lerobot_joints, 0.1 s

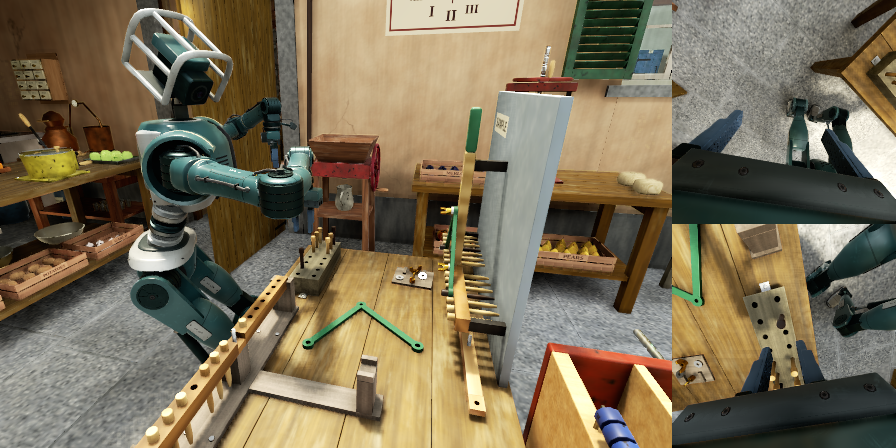R joints 86 49 -85 128 -91 93 17, 345 -161 179, -1 0 -100, -88 47 0, 34. L joints 94 74 -66 133 110 -109 63, 298 279 294, 0 0 -100, 0 -100 0, 110. Torso joints 350. Base. Camera 223 -1120 571, 21 91 -37, 97 -23 -1
{"right_j1.pos": 86.1, "right_j2.pos": 48.9, "right_j3.pos": -85.2, "right_j4.pos": 127.8, "right_j5.pos": -90.6, "right_j6.pos": 93.4, "right_j7.pos": 17.1, "right_grip.pos": 31, "left_j1.pos": 93.6, "left_j2.pos": 73.9, "left_j3.pos": -66.4, "left_j4.pos": 133.1, "left_j5.pos": 110.1, "left_j6.pos": -108.8, "left_j7.pos": 63.0, "left_grip.pos": 100, "t1.pos": 349.6, "forward.pos": 0.0, "left.pos": 0.0, "turn_left.pos": 0.0}

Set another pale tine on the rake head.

{"right_j1.pos": 86.0, "right_j2.pos": 38.7, "right_j3.pos": -85.3, "right_j4.pos": 120.0, "right_j5.pos": -91.4, "right_j6.pos": 93.6, "right_j7.pos": 19.4, "right_grip.pos": 31, "left_j1.pos": 93.6, "left_j2.pos": 73.9, "left_j3.pos": -66.4, "left_j4.pos": 133.1, "left_j5.pos": 110.2, "left_j6.pos": -108.8, "left_j7.pos": 62.9, "left_grip.pos": 100, "t1.pos": 349.6, "forward.pos": 0.0, "left.pos": 0.0, "turn_left.pos": 0.0}
